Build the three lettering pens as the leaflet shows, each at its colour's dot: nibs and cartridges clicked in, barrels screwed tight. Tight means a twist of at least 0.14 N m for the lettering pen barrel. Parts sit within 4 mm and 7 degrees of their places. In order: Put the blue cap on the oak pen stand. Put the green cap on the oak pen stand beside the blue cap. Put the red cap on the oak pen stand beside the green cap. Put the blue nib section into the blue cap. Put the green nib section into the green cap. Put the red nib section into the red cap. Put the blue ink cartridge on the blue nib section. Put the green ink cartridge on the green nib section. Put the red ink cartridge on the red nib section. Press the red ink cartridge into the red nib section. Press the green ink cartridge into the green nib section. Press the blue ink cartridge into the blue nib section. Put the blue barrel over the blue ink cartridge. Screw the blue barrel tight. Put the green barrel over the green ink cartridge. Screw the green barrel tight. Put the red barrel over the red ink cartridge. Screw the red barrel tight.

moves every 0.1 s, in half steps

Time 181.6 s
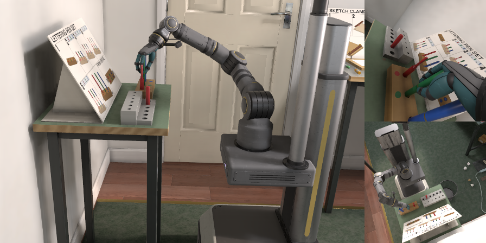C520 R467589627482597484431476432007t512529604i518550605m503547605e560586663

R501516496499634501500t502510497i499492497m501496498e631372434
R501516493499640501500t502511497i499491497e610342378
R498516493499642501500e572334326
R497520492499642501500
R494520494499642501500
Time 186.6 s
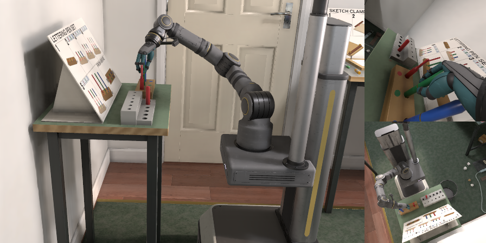C520 R467588627487597480450476417007t512529604i518550605m503547605e551589662

hold
R501512499500526500500
R501520499500554500500
R504520498500592500500e613456511
R503518497499620499500e634414481
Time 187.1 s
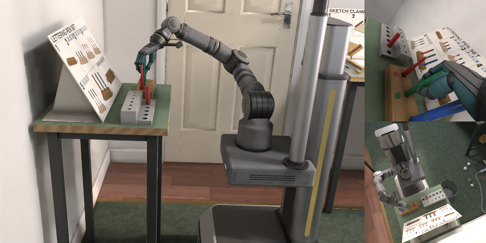C520 R467588627481597486426476437007t512529604i518550605m503547605e559586663

R503518494499636499500e634370434
R501518493499642501500e613338376
R501518493499642501500e573332324
R498520493499644501500e523354296
R494522494499644501500
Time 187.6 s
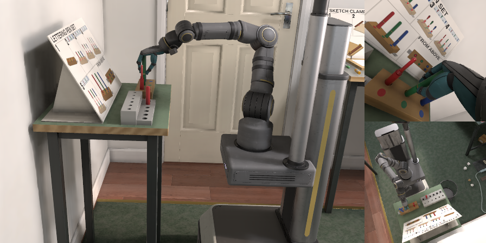C520 R468588627477597507407476529007t512529604i518551605m503547605e580557639

R493522496500642500500
R491522497501626501500
R494518497501598501500
R496508499501540501500
R499498501500480500500
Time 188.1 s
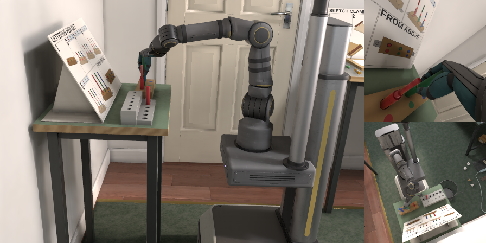C520 R467588626486597521445475580007t511529604i518550605m503547605e567547607

R499496507500424500500e559512612
R500498508500388500500
R502498507500368500500
R502498507500360500500
R499502507499358501500
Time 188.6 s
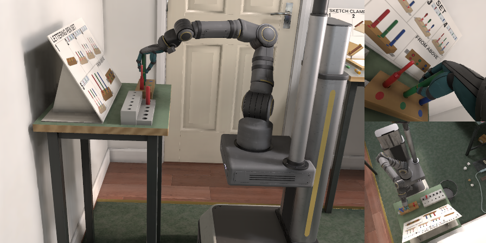C520 R467587627477597505404477515007t512529604i518550605m503547605e579556637

R496506507499356501500
R494510506499356501500
R493512504499358499500
R494512503499376499500
R496514502499402499500
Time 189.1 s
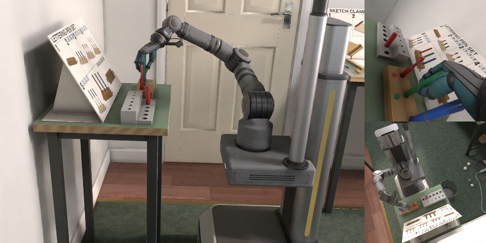C520 R467588627483597483433476429007t512529604i518550605m503547605e561585663

R499518499500460500500e453530500
R501522499500520500500
R503522497500580500500
R503518497500616500500
R503518494500636500500e633368430
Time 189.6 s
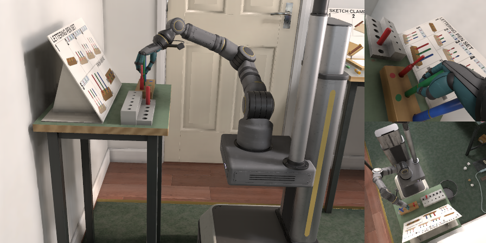C520 R467588627478597489415476453007t512529604i518550605m503547605e566582663

R501518493500642500500
R498518493499642501500
R497520494499642501500
R494522494499644501500
R493524496500642500500
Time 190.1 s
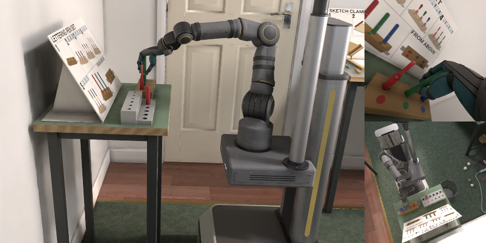C520 R467589627479597512415476547007t512529604i518550605m503547605e579552630

R493522496500626500500
R494520497501598501500
R496510499501540501500
R497500503503482500500
R499498507501424499500
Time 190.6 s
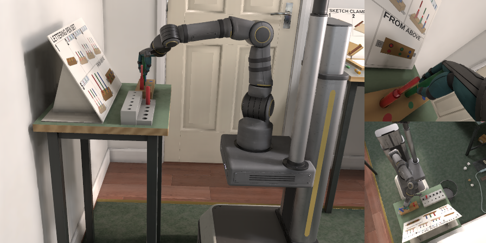C520 R467588626485597519439476575007t511529604i518550605m503548605e569548609

R500498508500388500500
R502500507500366500500t502510496i500492497m500496498
R502500507500360500500t502511496
R499502507500358500500i499491497m500495498
R496504507499358501500
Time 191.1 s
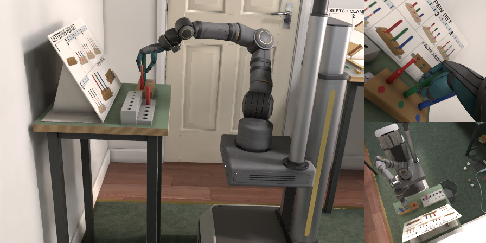C520 R467587627477597500403477495007t512529604i518550605m503547605e579562646

R493508507497356500500
R493512504497358500500
R494512503499374499500
R496512502500400500500
R497508500500436500500
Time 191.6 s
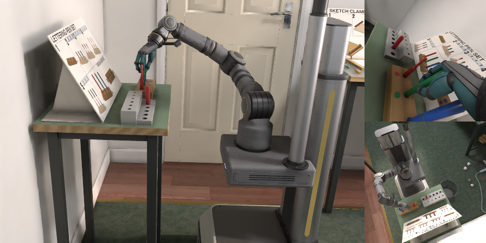C520 R466588627485597481442476422007t512529604i518550605m503547605e556587663

R500504500
hold
hold
Rt501509497i500492497m501497498
Rt501507498i500494498m501497499
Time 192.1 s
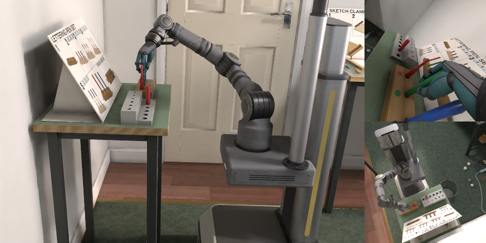C520 R467588627487597480449476417007t512529604i518550605m503547605e551589661

hold
R500508500500514500500
R501518499500538500500e548496516
R501522499500572500500e588478518
R503520497500604500500t501509497i499493498m500496498e620440498
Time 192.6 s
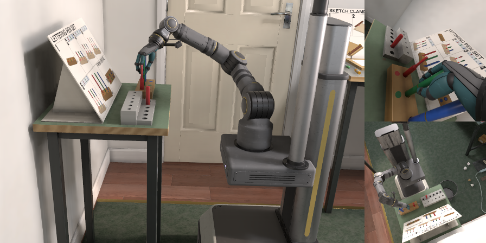C520 R467589627482597484431476432007t511529604i518550605m504547605e557588663

R501516496500626500500t502510496i499492497e635390457
R503516494499638501500t502511496e625350404
R501516493499642501500i499491497m500496498e594332346
R498518493499642501500
R496520493499642501500
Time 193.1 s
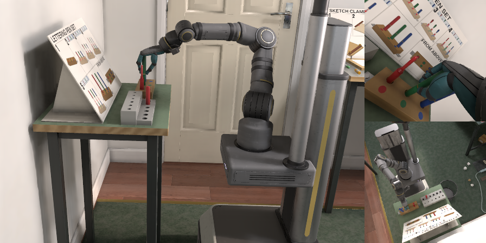C520 R467589627477597505405476520006t511529603i518550605m503547605e580560643

R493522493500644500500
R493522496501634501500
R493520496501614501500
R496514499
R497502500501510501500
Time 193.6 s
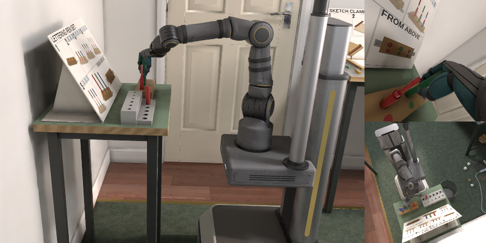C520 R467589626486597520446475581006t511529603i518550605m503547605e568547608

R499496504501450499500
R500496506501402499500
R502498507500374500500
R502500504500362500500
R500500506500358500500
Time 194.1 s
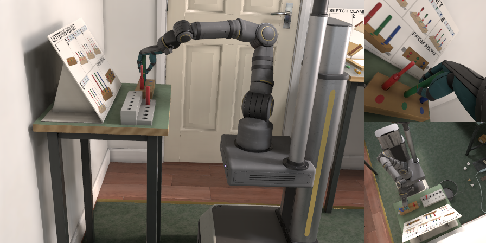C520 R467588627477597507406476525007t511529604i518550605m503547605e578554635

R496502507500356500500
R495504509499356501500
R493508507497354500500
R493512504497366500500
R496514502499384499500
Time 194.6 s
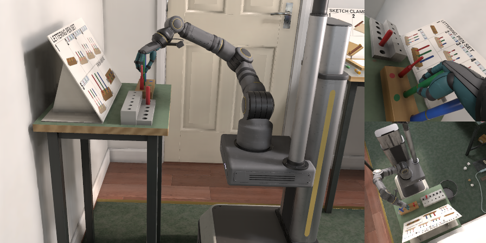C520 R467588627482597485428476435007t512529604i518550605m503547605e563584663

R497518500
R500522500500490500500
R501522499500552500500e562482510
R503522497500600500500e613440497
R501520496499626499500e632394460
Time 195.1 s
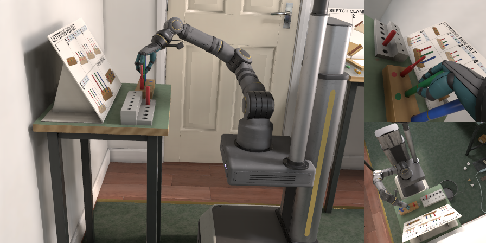C520 R467589627479597487420476445007t511529604i518550605m503547605e562585664

R503518494499638499500e625350406
R500520494499642499500e592332351
R498522493500644500500e546342318
R496522493499644501500
R494522494500644500500
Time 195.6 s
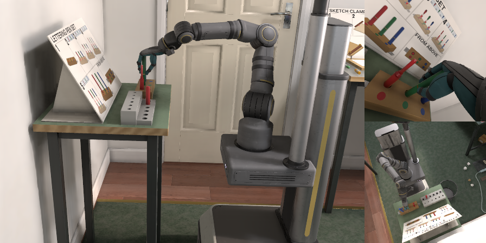C520 R467589627478597510411476538006t511529603i518550605m503547605e579555637

R493522496501634501500
R494522497501616501500
R496514499
R497502500501512501500
R499498504500450500500e540510582
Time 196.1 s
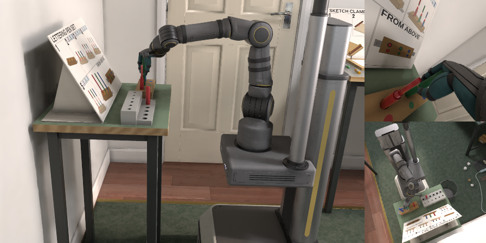C520 R467589626486597520443475579007t511529603i518550605m503547605e567547608

R502498507500402500500
R502498507500374500500
R502500507500362500500e553582691
R500500506500358500500
R497502506499358501500
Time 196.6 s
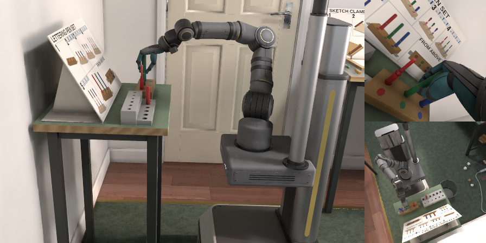C520 R467587627477597503403477505007t511529603i518550606m503547605e579559642

R496504507499356501500
R493508507497356500500
R493510504499366499500
R493512502500386500500
R497510500500418500500
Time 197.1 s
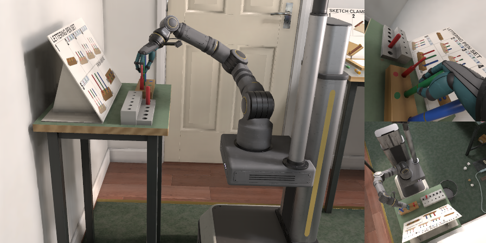C520 R466588627485597482438476425007t511529604i518550606m503547605e558586663

R499506499500452500500
R500504500
hold
hold
hold
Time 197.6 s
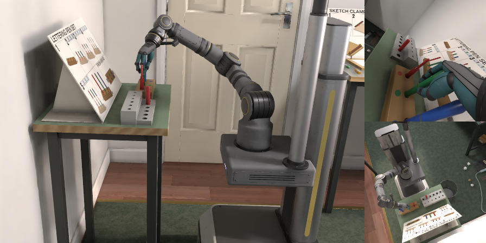C520 R467588627487597480450476417007t512529604i518550606m503547605e551589662

R501512499500526500500t502514495i499490495m501495497e530502512
R501520499500554500500t501513496i499490496m501495498
R504520498500592500500t501512496i499491497m501496498
R503518497500618500500t502513496i499491497m501495498
R504516496500636500500t504515495i499489496m501494497e636368433
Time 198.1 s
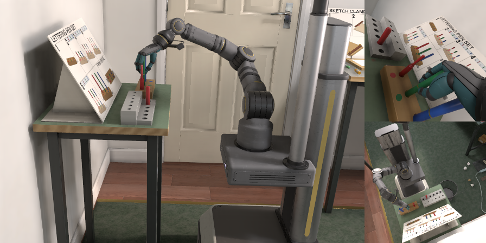C520 R467589627479597489415477453006t510530603i518550605m504548606e565583663

R503516494499642501500t504514495m500493497
R501518493499642501500
R497520492499642501500
R494520494500642500500
R491520495500640500500
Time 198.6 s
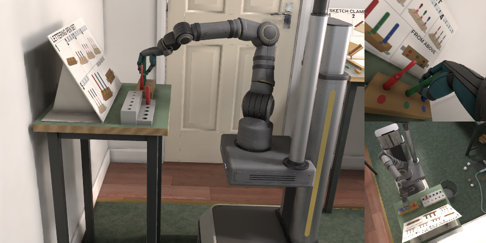C520 R467589627479597511415476547006t510530603i518550605m503548606e579552631

R493520496501624501500
R494518497501598501500
R497508500503540500500
R500498503501482499500
R500496506500424497500
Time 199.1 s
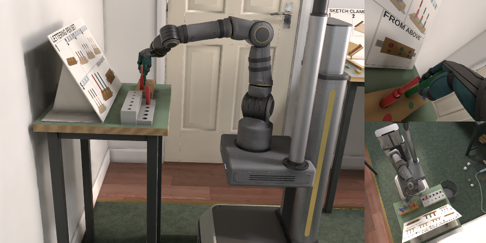C520 R467588626485597519439475576006t509530603i518549605m503548605e569547609

R502498507500388500500
R502500507500366500500
R502500507500358500500
R499500507500356500500
R496502507500356500500
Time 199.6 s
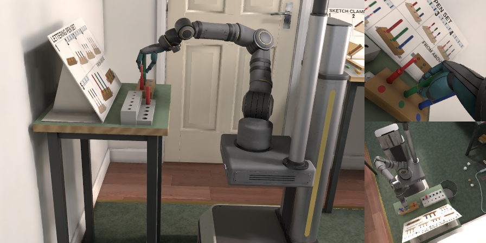C520 R467587627477597500403477495006t511530604i518549605m503547605e578562647

R494508506499356501500t502515495m501495498
R493510504497358500500
R494512503497374500500
R494514500499402499500
R497522500500460500500
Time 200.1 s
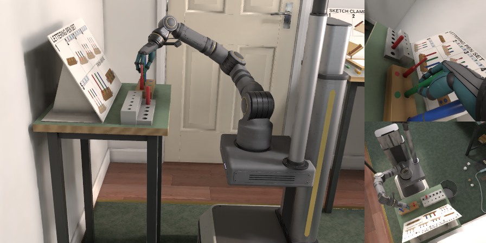C520 R467588627485597481442476422006t510530604i518549605m503547606e556588663

R501526499500520500500e527502509
R503528497500578500500e595466508
R503528497500616500500e630420483
R501528496500636500500t505515495m501494497e634370434
R500526494499642499500
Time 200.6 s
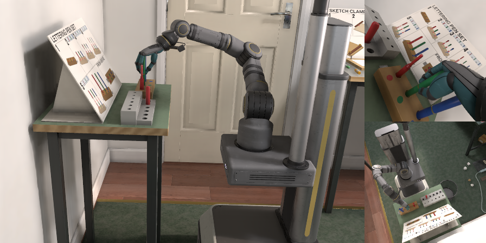C520 R467589627476597494407476471006t508531603i518549605m503549606e571578661

R497528494499642499500e568334333
R497530494497642500500e519354306
R496530496500644500500e472388297
R494532497500642500500e435420295
R494530497500626500500
